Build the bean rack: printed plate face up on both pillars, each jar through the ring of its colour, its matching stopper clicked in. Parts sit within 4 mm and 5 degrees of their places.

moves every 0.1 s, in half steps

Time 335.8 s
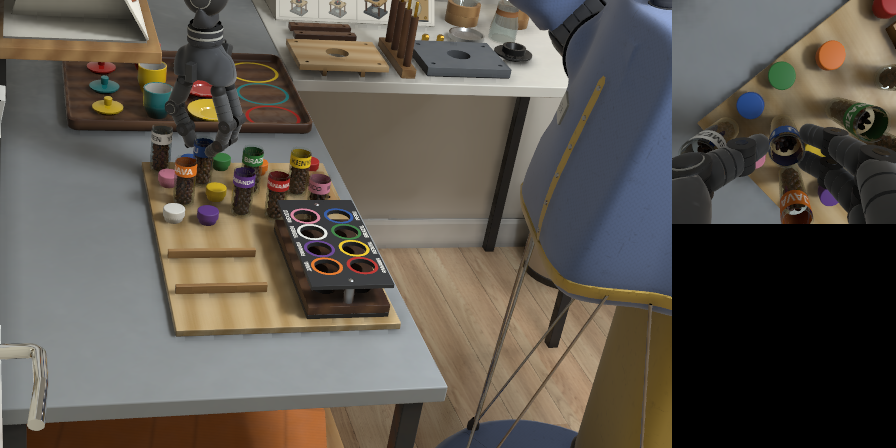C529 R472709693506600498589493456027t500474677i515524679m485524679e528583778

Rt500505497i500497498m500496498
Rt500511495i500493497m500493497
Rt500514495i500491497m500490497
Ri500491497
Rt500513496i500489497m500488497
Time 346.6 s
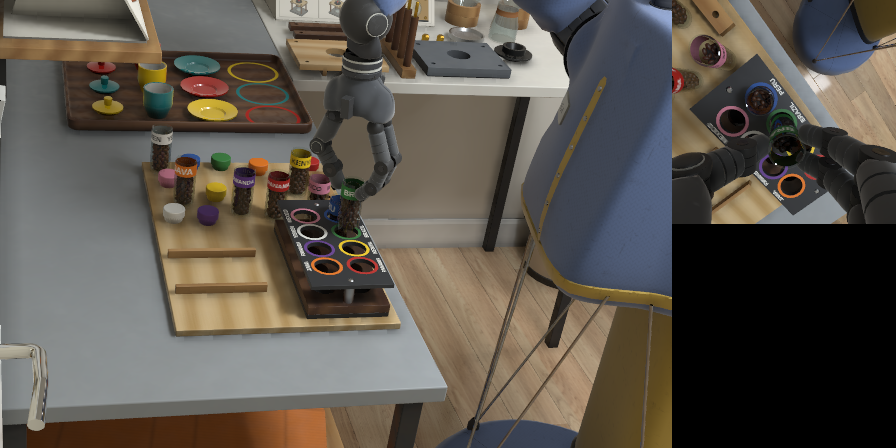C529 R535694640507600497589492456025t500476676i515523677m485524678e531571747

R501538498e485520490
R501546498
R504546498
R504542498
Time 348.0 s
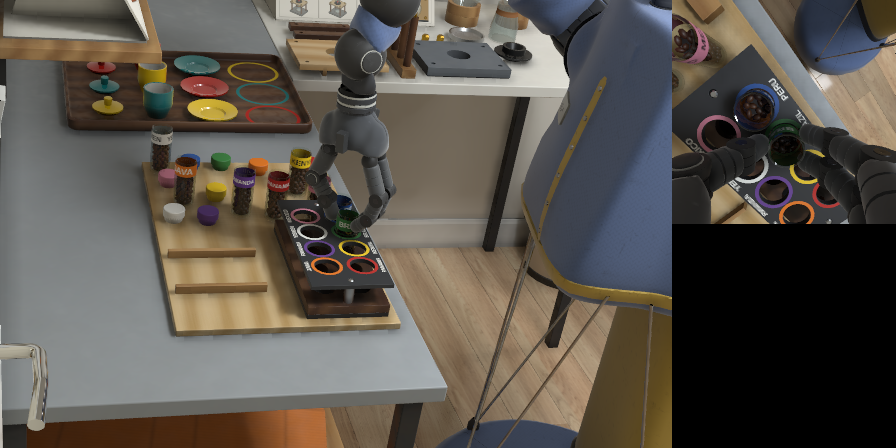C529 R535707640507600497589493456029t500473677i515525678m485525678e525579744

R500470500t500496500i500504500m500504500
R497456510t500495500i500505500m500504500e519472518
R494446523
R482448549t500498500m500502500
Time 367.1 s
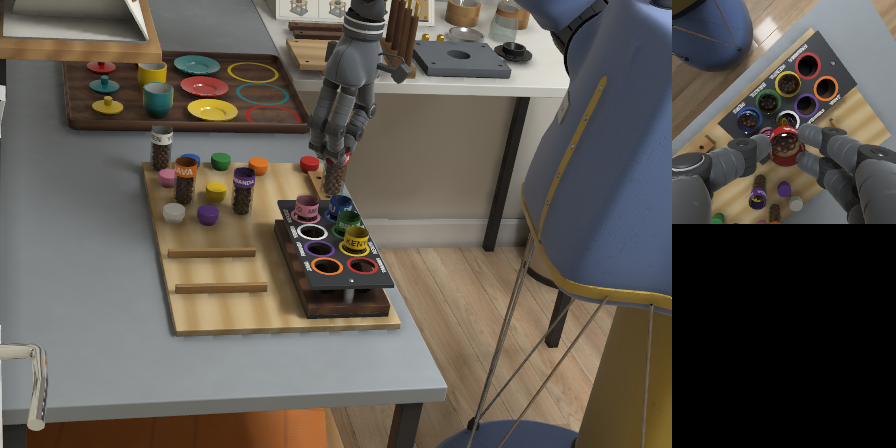C529 R529678635496600494449493414025t500476676i515523678m485524678e532570747

R565514406e497508407
R556526417498502499500
R547538430
R529542459498502499500
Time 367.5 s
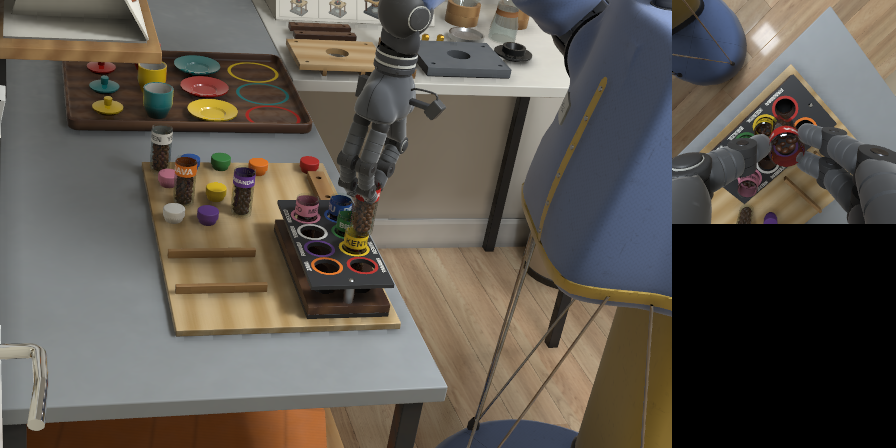C529 R541684618496600495447494415025t500476676i515523678m485524678e531572728

R513540482
R503524500
hold
hold
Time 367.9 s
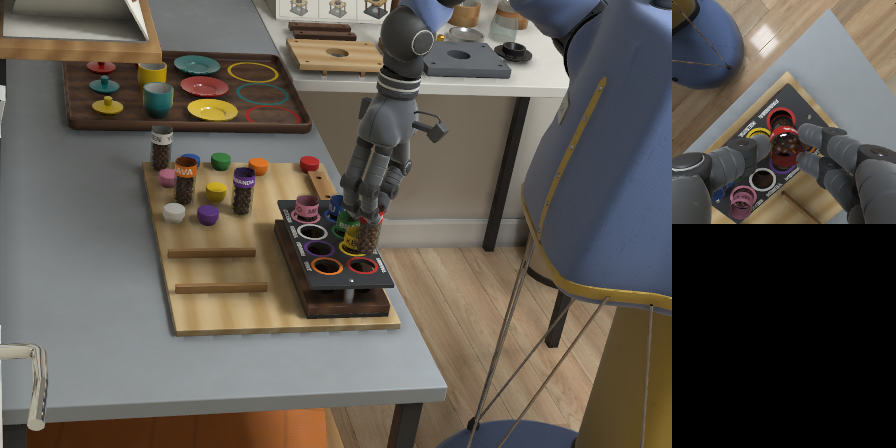C529 R542689616497600494447493416025t500476676i515523678m485524678e529576725

hold
R504510498
R504524498e496510492
R504532498e493514490
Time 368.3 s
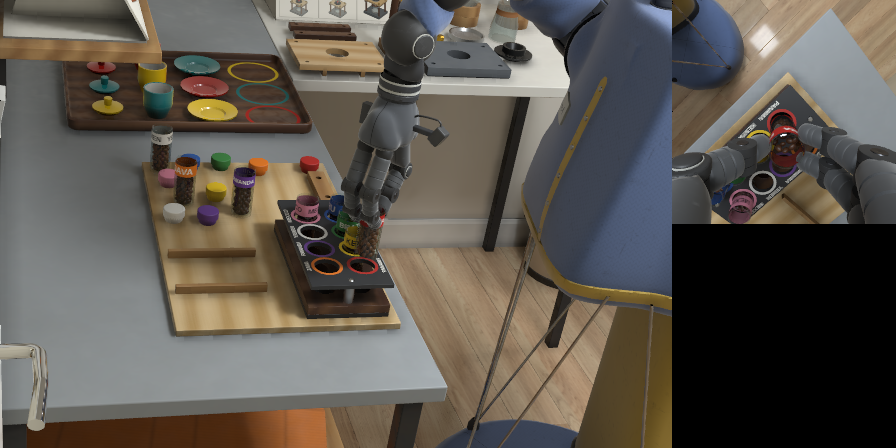C529 R543691616497600494447493416025t500476676i515523678m485524678e528577724

R503532500
R504538498
R502544497
R501546498
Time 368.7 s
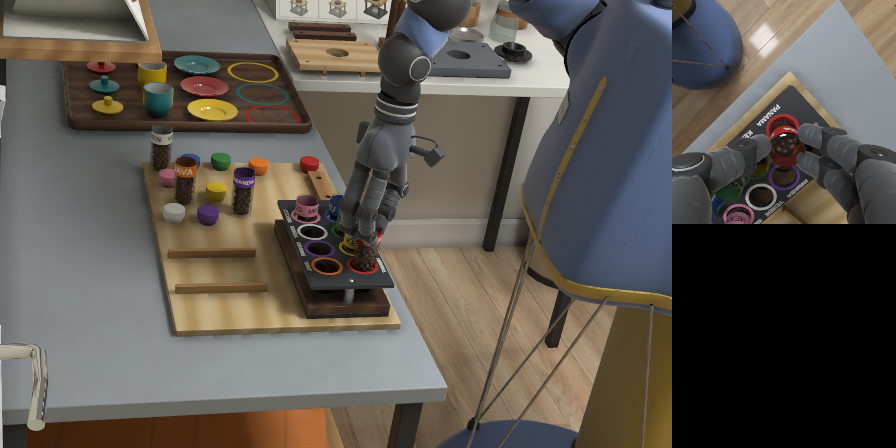C529 R543699616497600494447493416025t500476676i515523678m485524678e526581722

R501542498
R501528498
R503518500500500503500
R503510500
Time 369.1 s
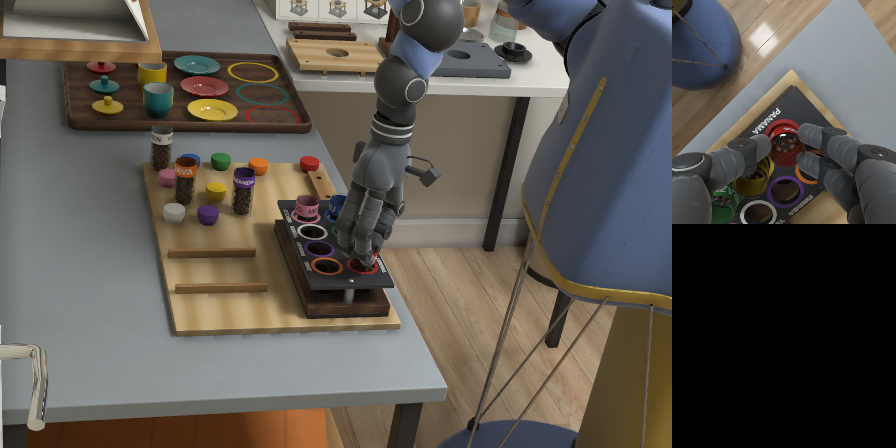C529 R542707615496600494447493416025t500476676i515523678m485524678e523586720

hold
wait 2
Rt500510497i500493497m500492498
R503496500t500503499i500497499m500497499
R503494500t500499500i500501500m500501500e502496504
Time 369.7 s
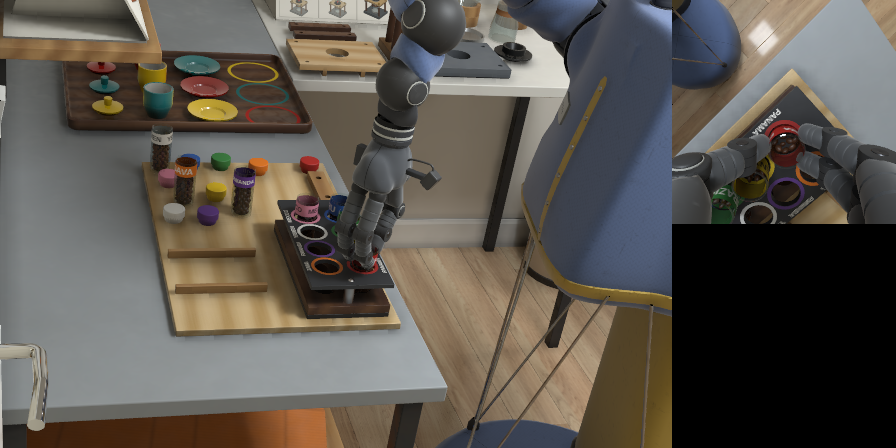C529 R543708616496600494447493416026t500475676i515523678m485524678e523586720

R501492498t500498500i500502500m500502500e502494504
R501482498t500497500i500503500m500503500e504492505
R500470500t500496500i500504500m500504500e506486512
R490458510t500495500i500506500m500505500e509480526
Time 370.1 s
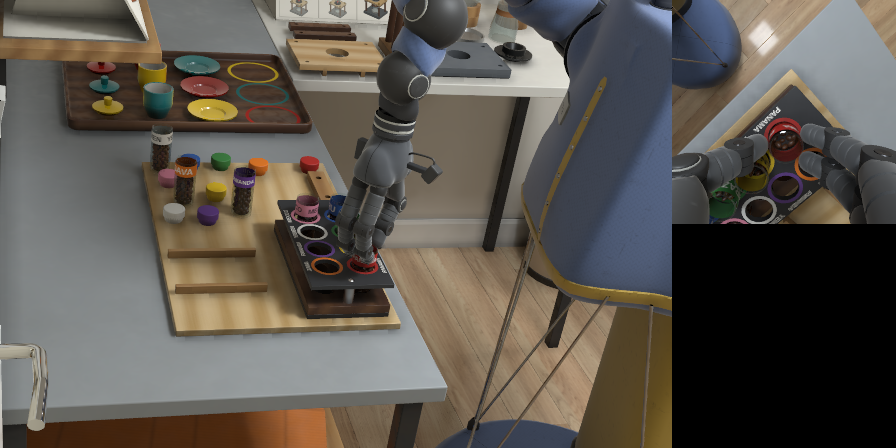C529 R543705616496600494447493416031t500472676i515526678m485527678e525584721

R475448524t500497500i500504500m500503500e507476542
R452456547t500498500e501482564
R430470563e496490581
R421480574e494496587
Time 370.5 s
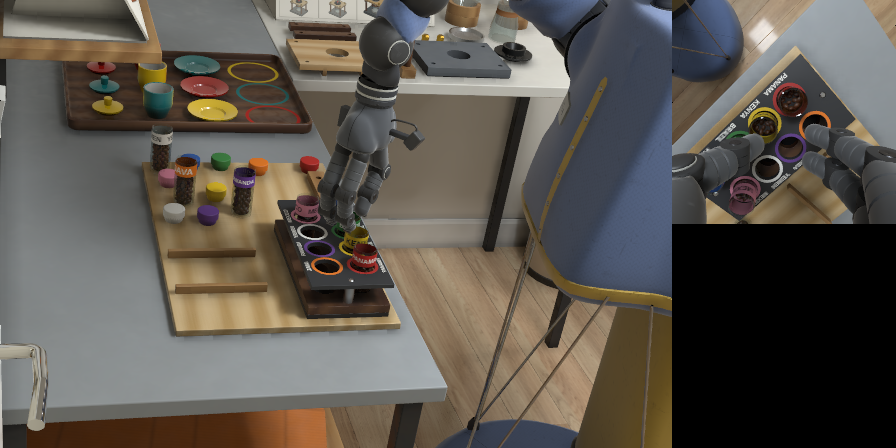C529 R535697623496600494447493416039t500468676i515530678m485530678e526579734

R422484572e496500581
R422488572e497502576
R422492572e499504573
R422492572e500504569
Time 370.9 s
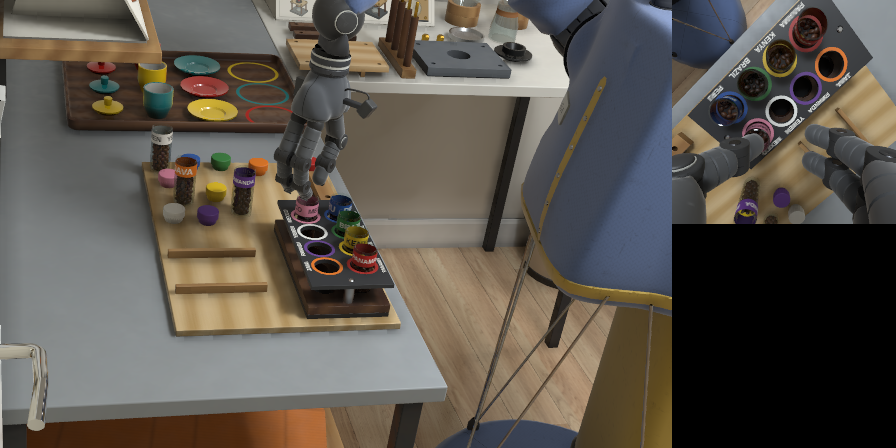C529 R518694639496600494447493416040t500468676i515530678m485530678e525579751

R423496573e501506567
R423496573e502508563
R421498574e504510560
R421500574e504510557
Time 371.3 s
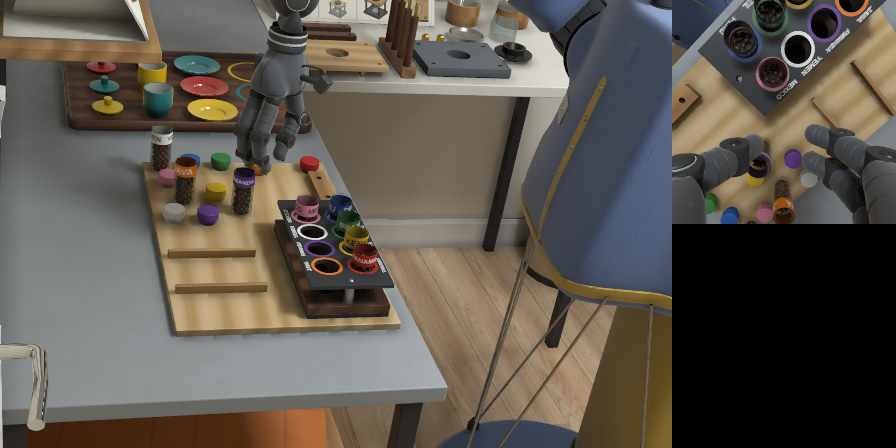C529 R499693657497600494447493416040t500468676i515530678m485530678e526581765

R421500574e503512551
R422502572e502512548
R421504574e503514544
R422506572e501514540
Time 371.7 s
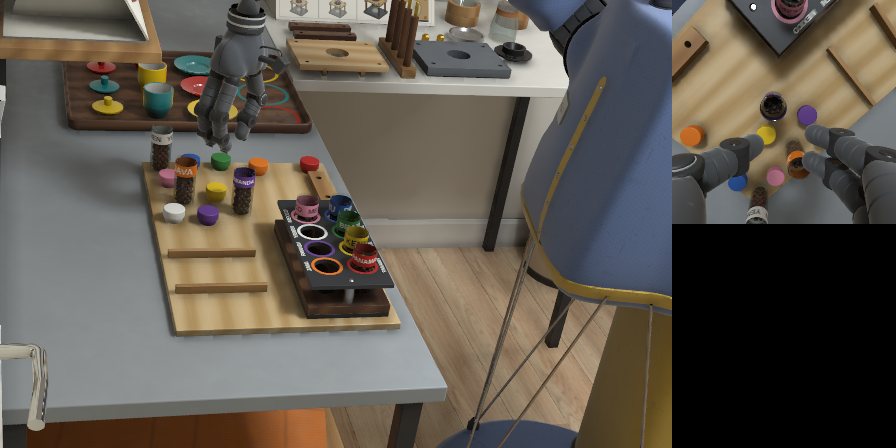C529 R482694673497600494447493416040t500468676i515530678m485530678e527583776

R421506574e500516537
R422508572e498518530
R424512571e497518528
R428512567
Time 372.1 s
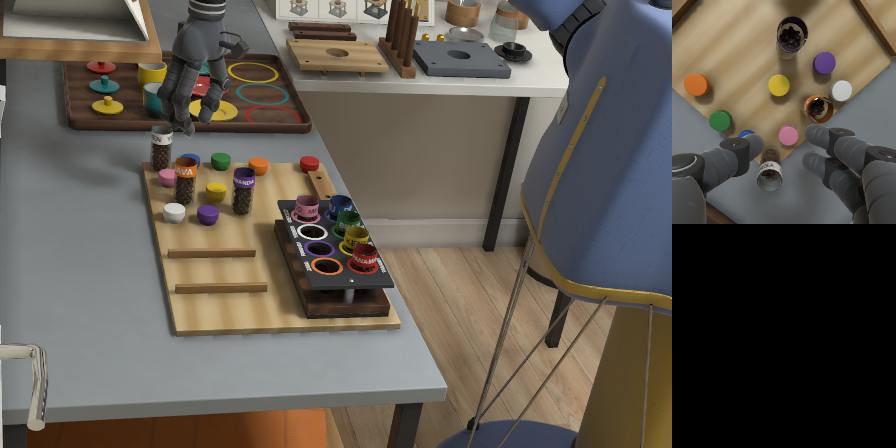C529 R466697689497600494447493416040t500468676i515530678m485530678e528586783

R435512560
R451512544
R468510531
R484504516
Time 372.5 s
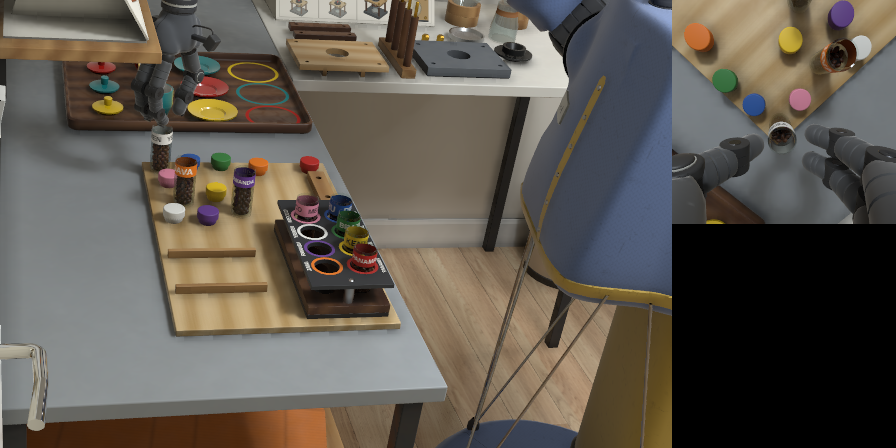C529 R455700699497600494447493416040t500468676i515530678m485530678e527589786

hold
hold
hold
hold
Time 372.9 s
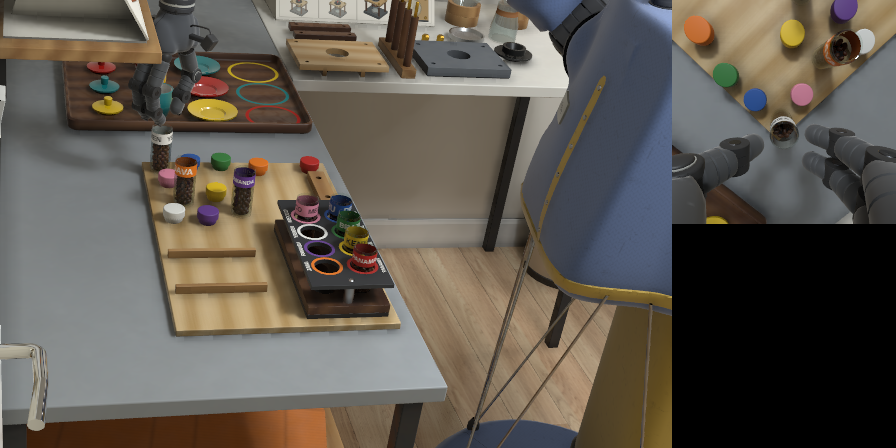C529 R454700700496600494447493416040t500468676i515530678m485530678e527589786

R501516498
R501536498e490520500
R501544498
R501536498t500504500i500496500m500496500
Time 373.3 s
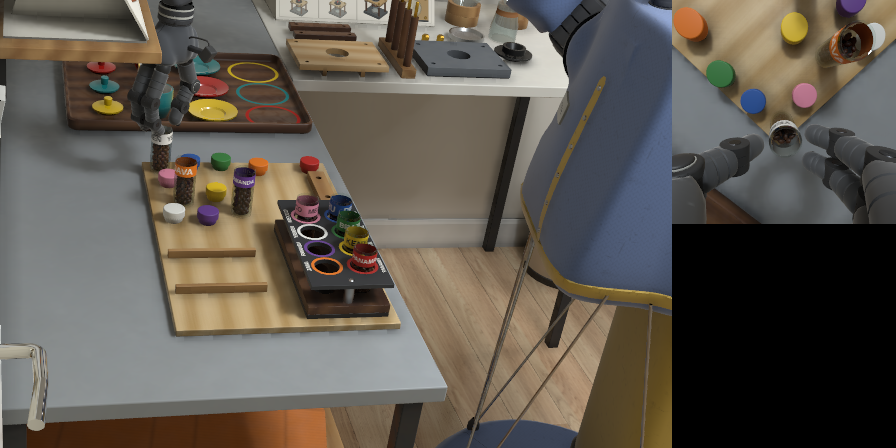C529 R453706700496600494447493416040t500468676i515530678m485530678e525592786

R502522497t500511500i500488500m500488500
R504512498t500511500i500488500m500488500
Rt500502500i500498500m500498500
Rt500504498i500497498m500498498
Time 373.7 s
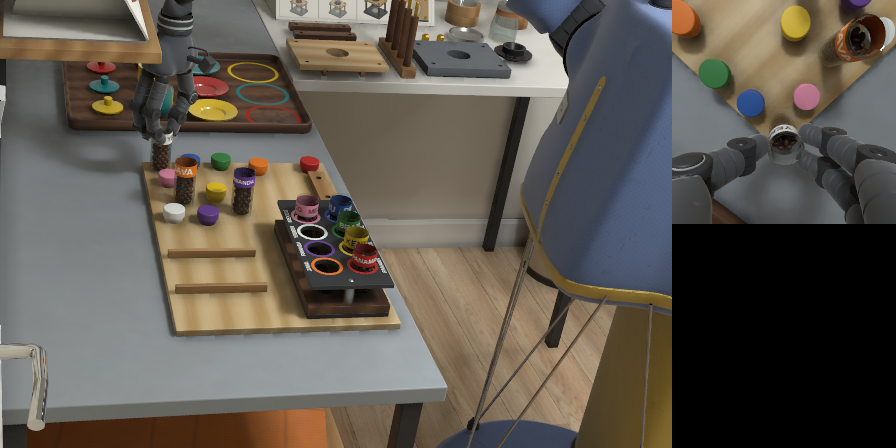C529 R453710700496600494447493416027t500474677i515524679m485523679e524594786

Rt500510495i500493496m500494496
Rt500513495i500490496m500490496
Rm500491497
Rt500513496i500489497m500490497
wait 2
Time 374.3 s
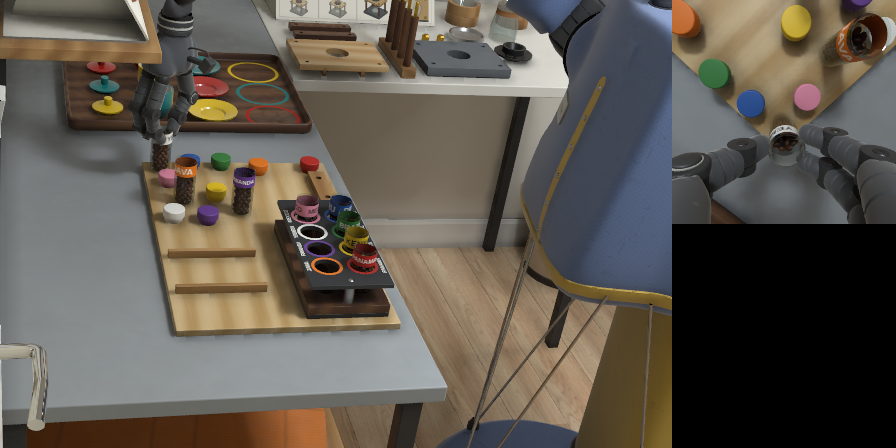C529 R453710700496600494447493416025t500475676i515524678m485523677e524594786

R501480498
R505460496
R518438486499498502500e515470496
R533430472
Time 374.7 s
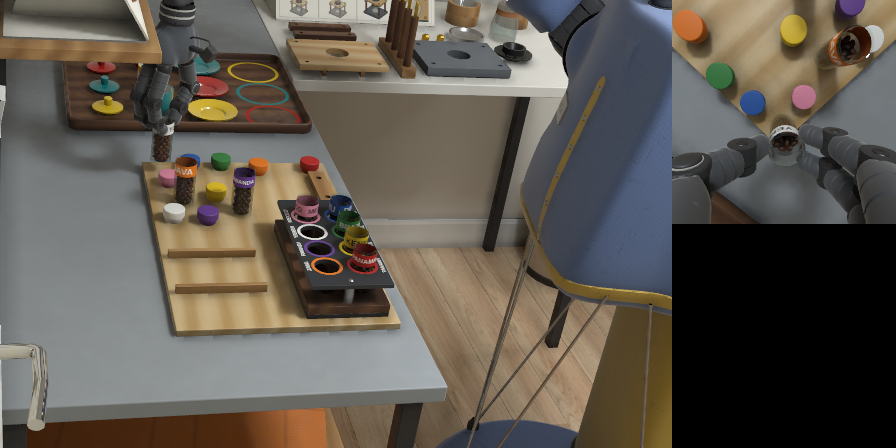C529 R455703699496600494447492415025t500475676i515524678m485523677e526590787

R551428453502498501500
R565436440
R574448430501498498500e510468473
R577458430e508472471
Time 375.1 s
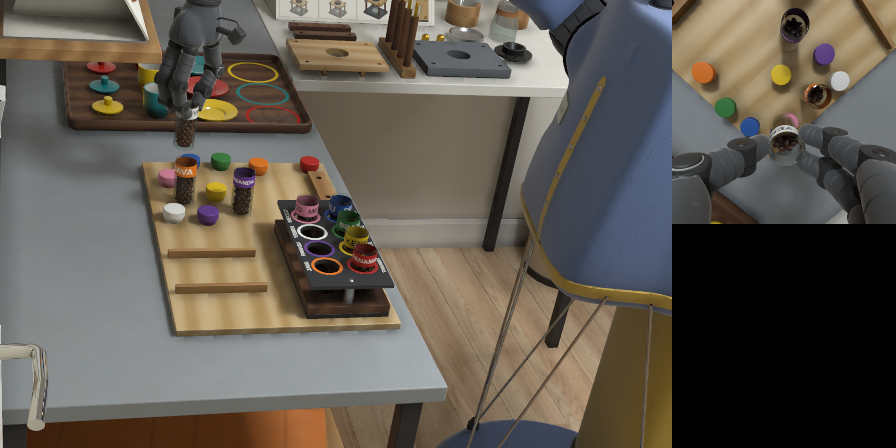C529 R467690688495600494448492415025t500475676i515524678m485523677e530582783

R581464428500498500500e506476470
R582470426e503482468
R583474424500498497500e500486466
R585478423500496497500e498488462
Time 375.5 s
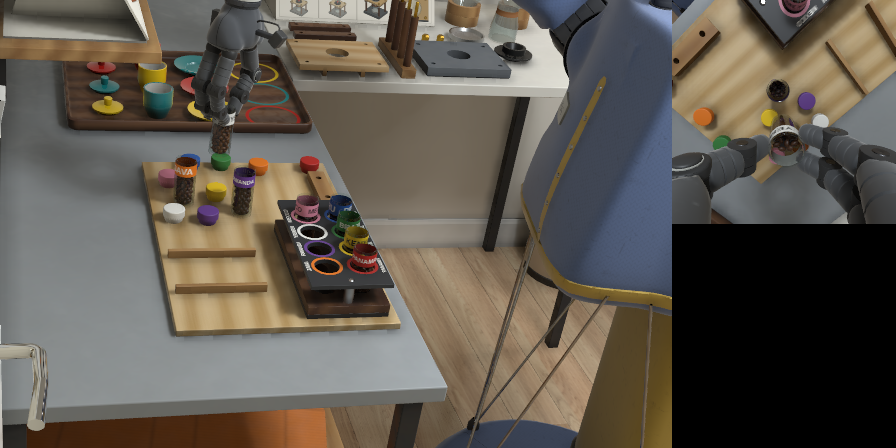C529 R483684672495600494449492414025t500475676i515524678m485523677e531577775

R583482424e497488459
R583486424e497490456
R585488426498498499500e496492453
R583492424e494494449
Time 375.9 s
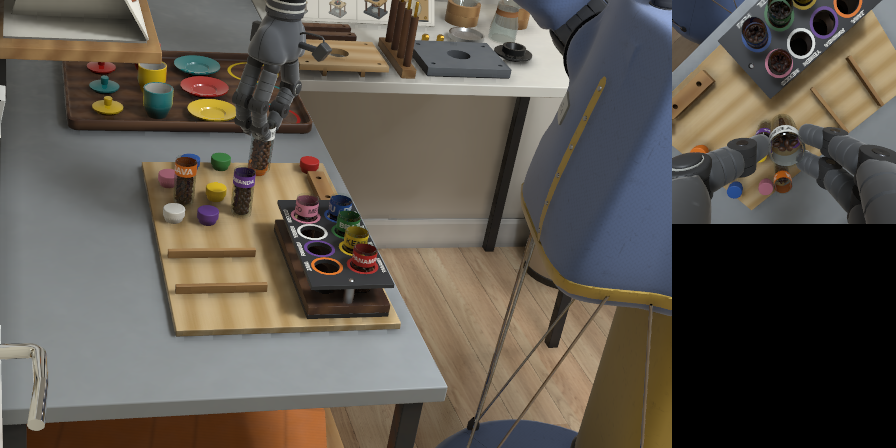C529 R501681656495600494451492413025t500475676i515524678m485523677e531573765

R583498424498498499500e493496444
R583504424e493500438
R579514431500498497500e490508441
R567522440500498497500e488514447
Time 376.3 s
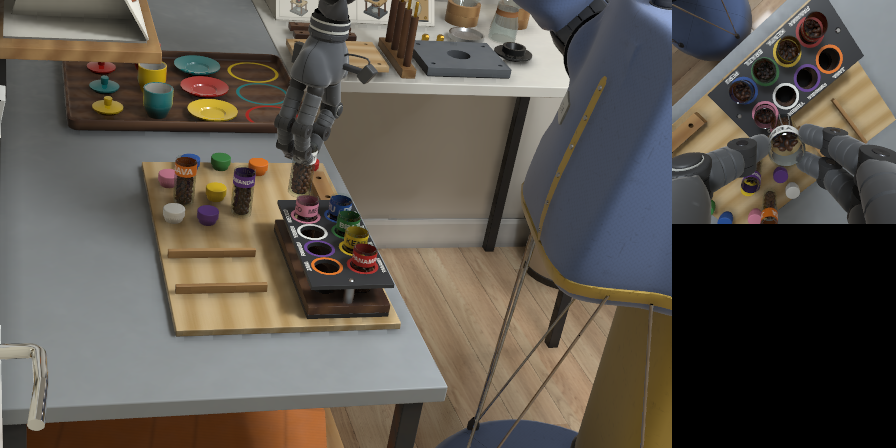C529 R517683641495600494452493413025t500475676i515524678m485523677e530572752

R540532465
R518536486500498500500
R503524500
hold
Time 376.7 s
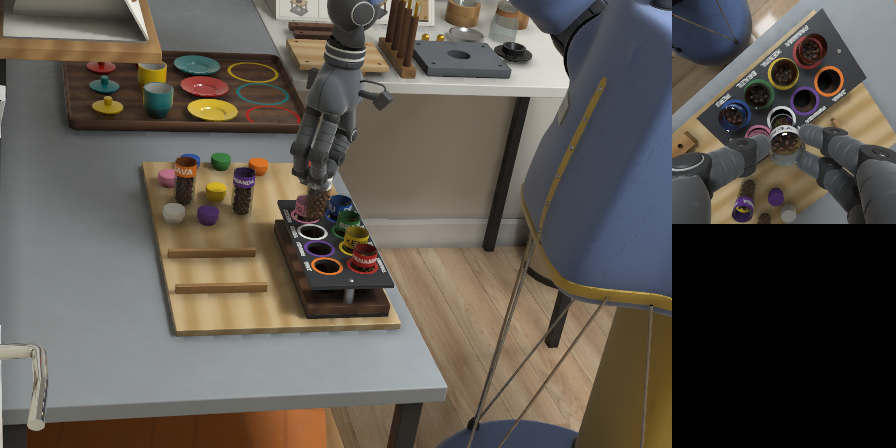C529 R523689637496600494453493412025t500475676i515524678m485523677e528575747

hold
hold
R502510497
R502524497
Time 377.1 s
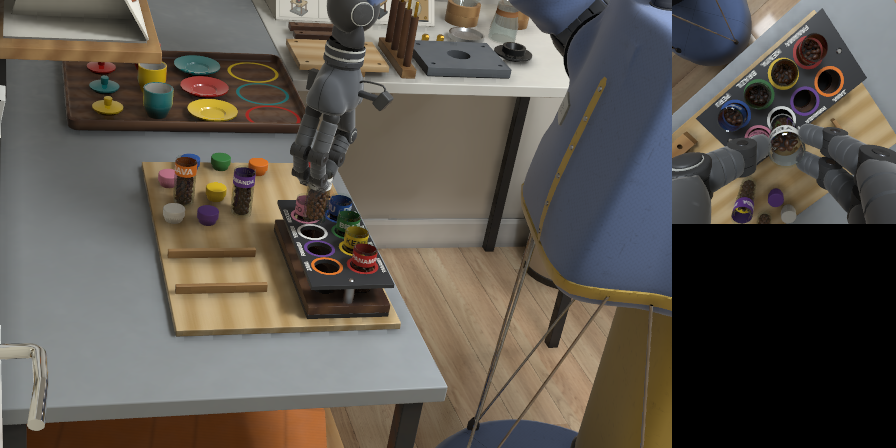C529 R522689637496600494453493412025t500475676i515524678m485523677e527576747

R502532497
R504532498
R504538498e485522497
R504544498e483526496
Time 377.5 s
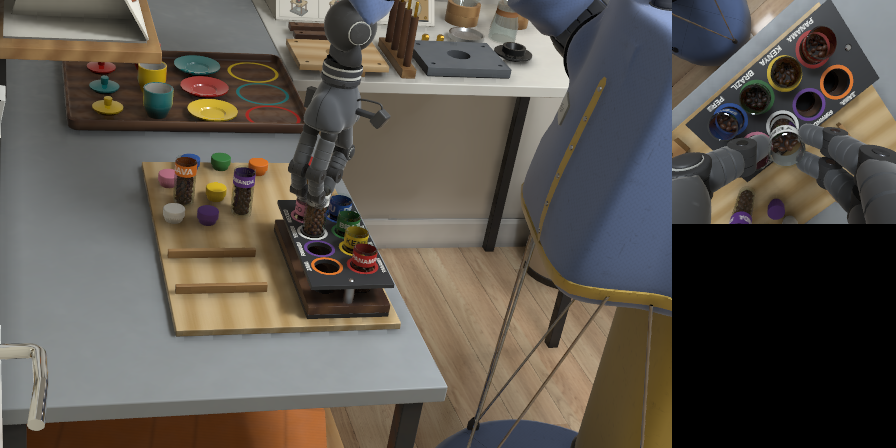C529 R523698636496600494453493412025t500475676i515524678m485523677e525580746

R504544498e482528494
R501542498e482528494
R501530498e487522498
R501520498e490516500
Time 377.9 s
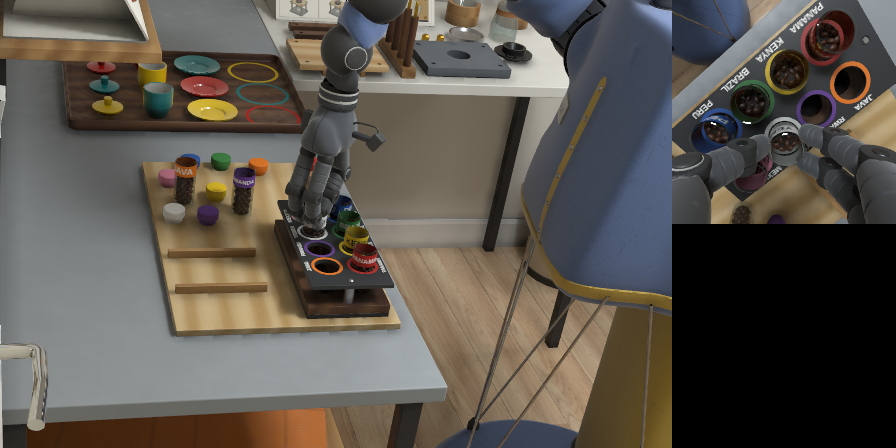C529 R523707636496600494453493412025t500475676i515524678m485523677e522585744

Re495508504
hold
hold
Rt500510497i500491498m500493499
Rt500503499i500497499m500498499
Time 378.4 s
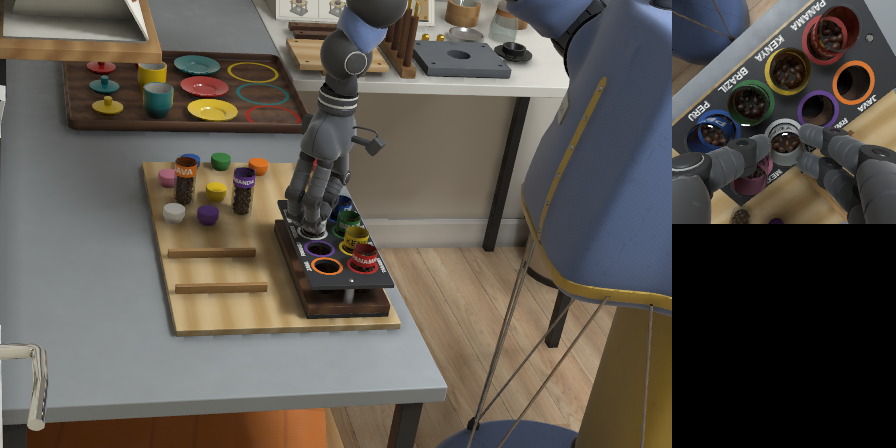C529 R523708636496600494453493412026t500475676i515524678m485523677e521586744

R503496500t500499500i500501500m500501500
R503492500t500498500i500502500m500502500
R502484497t500497500i500503500m500503500
R501472498t500496500i500504500m500504500
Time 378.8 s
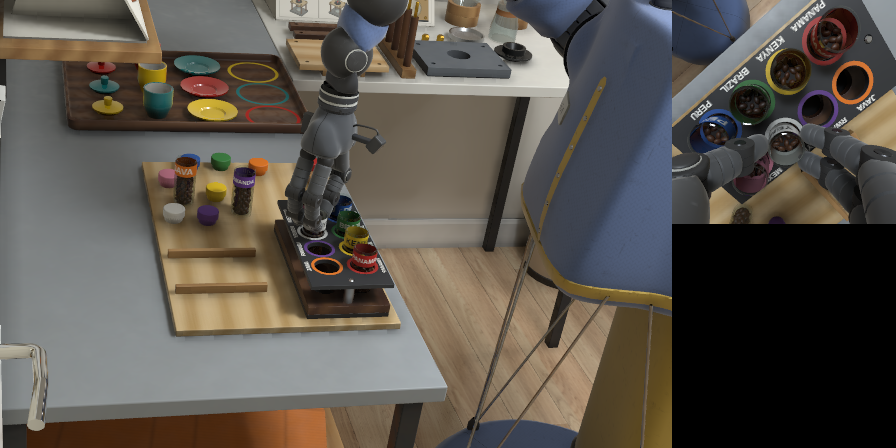C529 R523707637496600494453493412031t500473676i515526678m485526678e522585744

R497456505
R487446515i500503500e516474529
R467454536t500498500m500502500e515478548
R447472558e509490563
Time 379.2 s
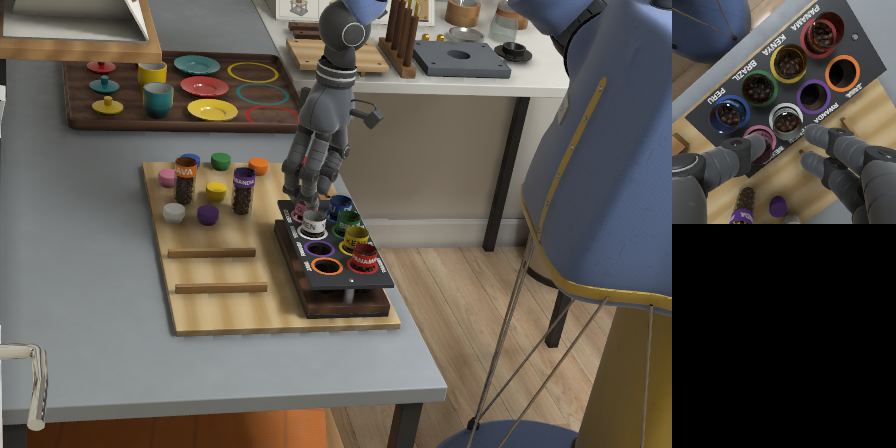C529 R520698639496600494453492412037t500470676i515529678m485529678e525580750

R436488570e503504571
R436498570m500501500e501510567
R437504568e500512562
R438506566500500500500e501512557
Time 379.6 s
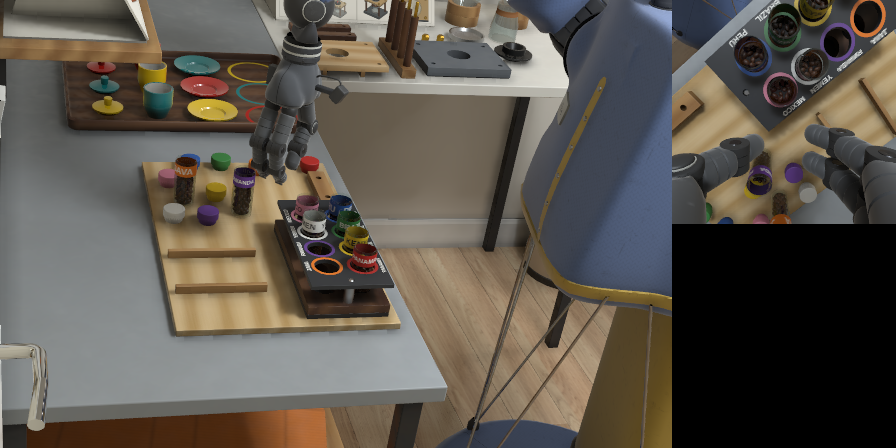C529 R505697656496600493453493412039t500468676i515530678m485530678e526581764

R441510561e500514552
R448512556
R460510543502500501500
R474508530
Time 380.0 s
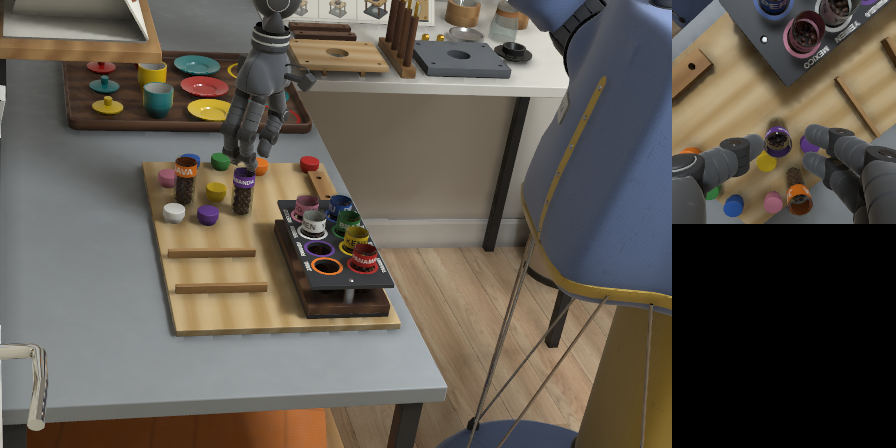C529 R494699668497600493453493412039t500468676i515530678m485530678e526584774

R487504515
hold
hold
hold
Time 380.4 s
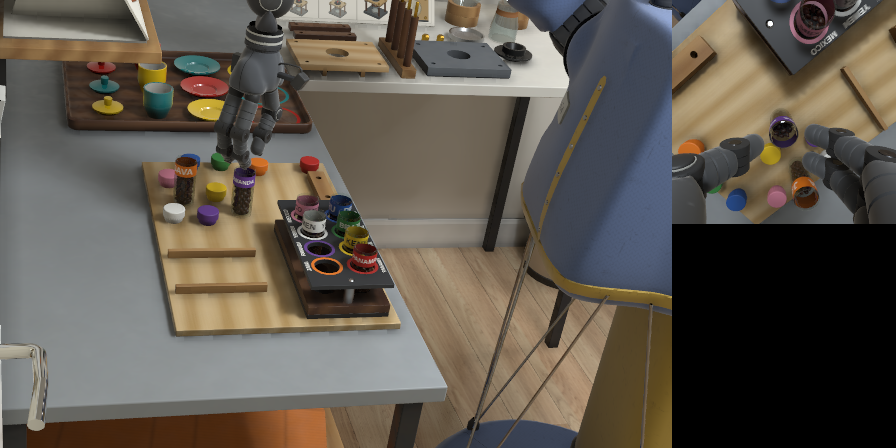C529 R492700670497600494453493412039t500468676i515530678m485530678e526584776

R504516498
R503536500
R503544500e486526495
R501536498t500503500i500495500m500496500e489520495
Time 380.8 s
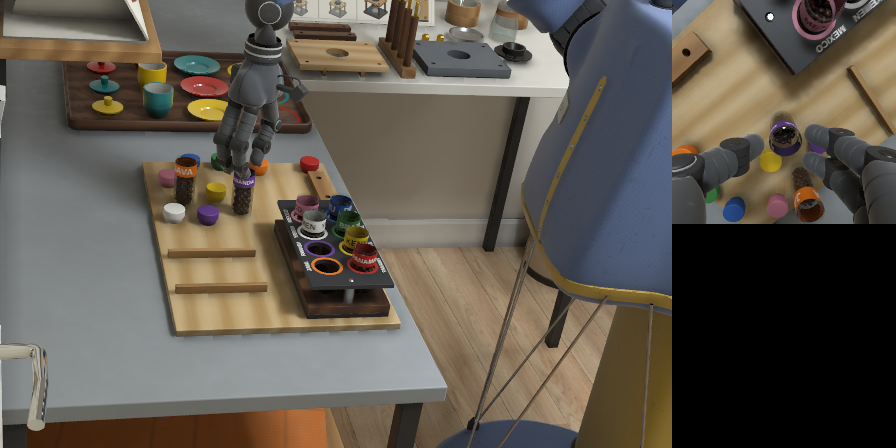C529 R492706670497600494453493412039t500468676i515530678m485530678e524588775

R504524498t500511500i500488500m500489500
R502510497t500511500m500489500
R501502498t500506500i500494500m500495500
Rt500502499i500497499m500499499
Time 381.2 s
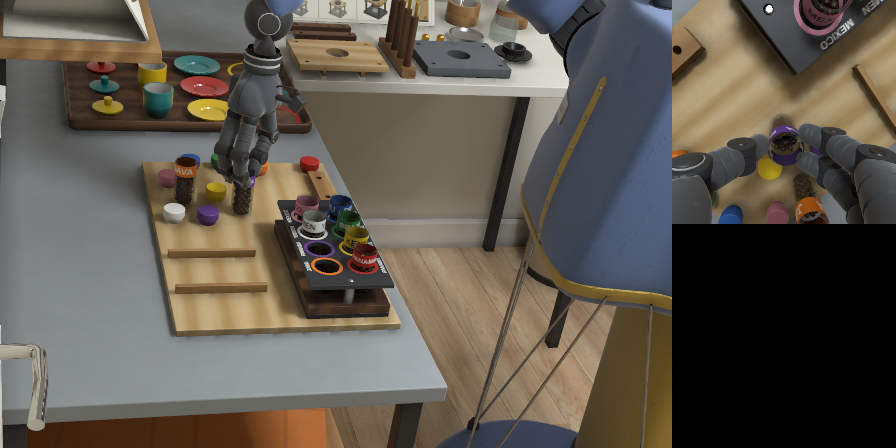C529 R492710670497600494453493412027t500474677i515523679m485524679e523589775

Rt500508497i500493497m500495498
Rt500513494i500489495m500490496
Rt500514494i500488495m500489496
Rt500514495i500487496m500488497
R501496498m500489497
R502480497
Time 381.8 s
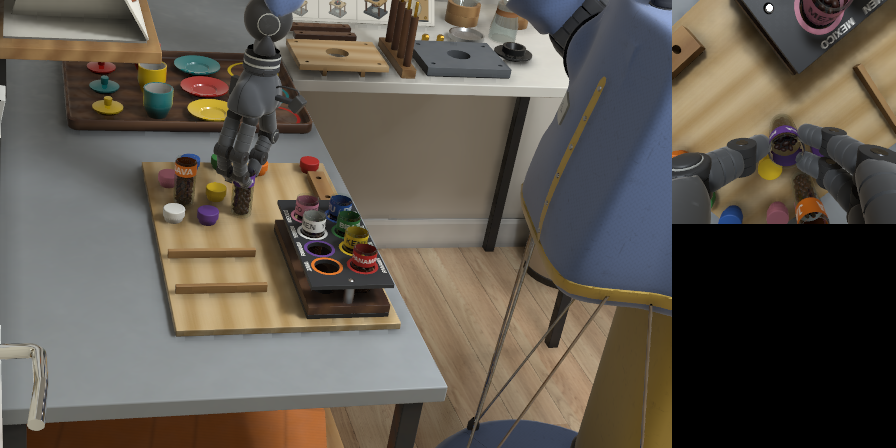C529 R492710670497600494453493412025t500475676i515523678m485523678e523590775

R506462495i500488496
R516440482
R527426465e518460478
R539420445e519454460
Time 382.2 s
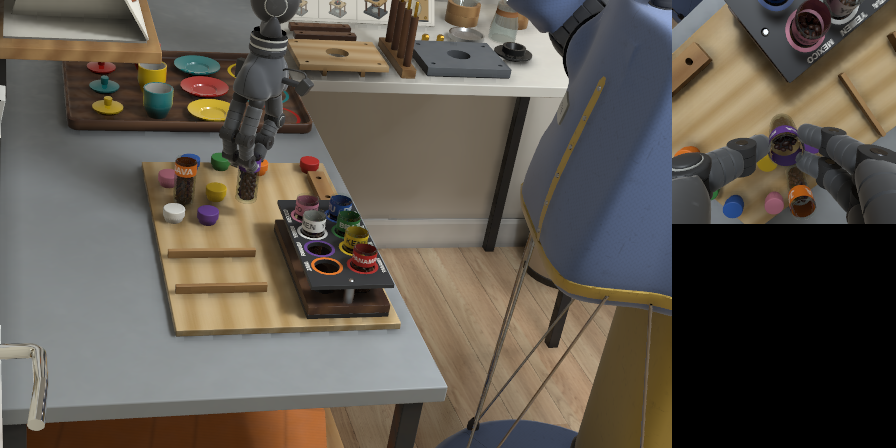C529 R495699666496600493453492412025t500475676i515523678m485523678e526584773

R550426433e516458450
R558434426e513464443
R560440423e513466438
R565446416e512472432
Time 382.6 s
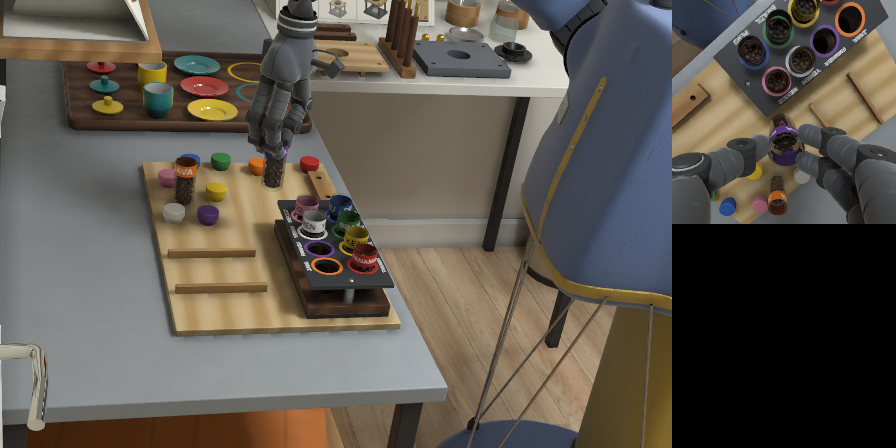C529 R504686654496600494453493412025t500475676i515523678m485523678e530574761

R566456412e509478428
R568472408e506486423
R567488410e501494422
R557516423e491512430
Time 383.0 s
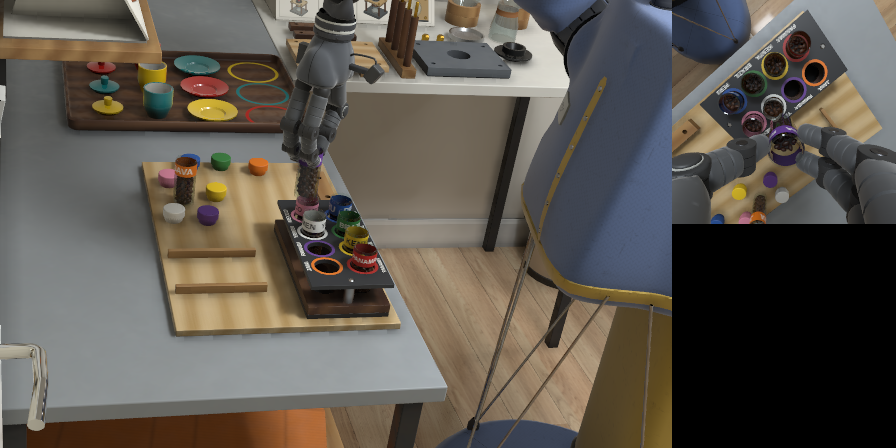C529 R519679633496600494453493412025t500475676i515523678m485523678e532570745

R546542439e483526441
R528550464e480532463
R513542485e482528484
R505524496e487518498
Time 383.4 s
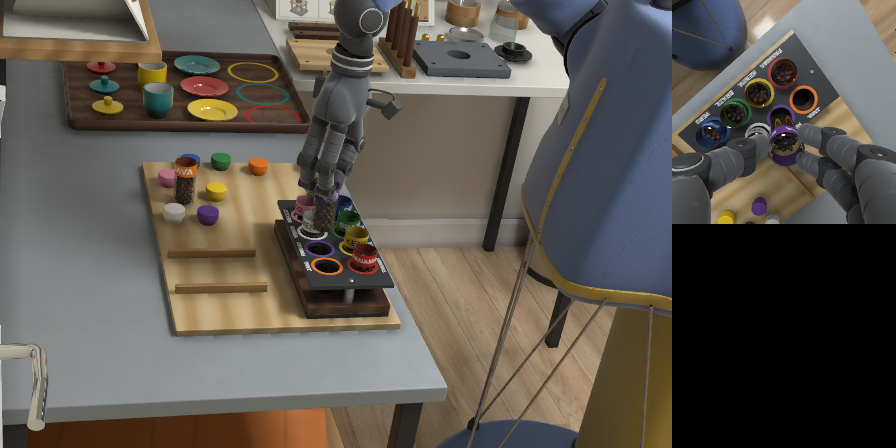C529 R525688624496600494453493412025t500475676i515523678m485523678e529575735

hold
hold
hold
R501510498
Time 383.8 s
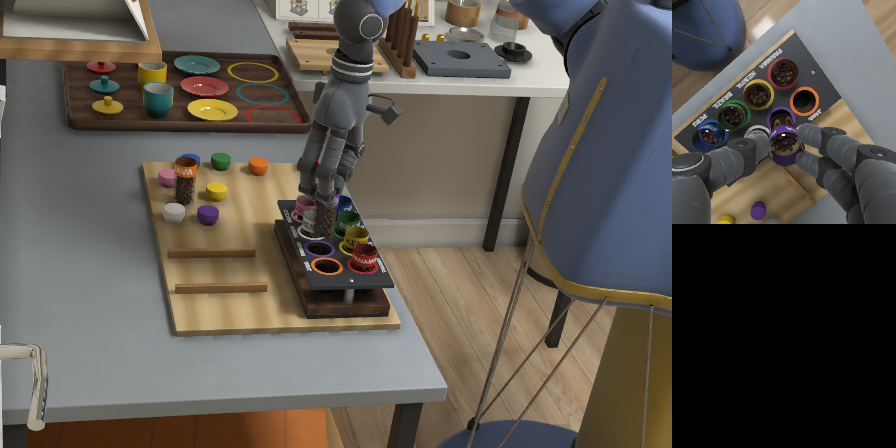C529 R525689624496600494453493412025t500475676i515523678m485523678e528575735

R501524498
R504532498
R504532498
R501538498
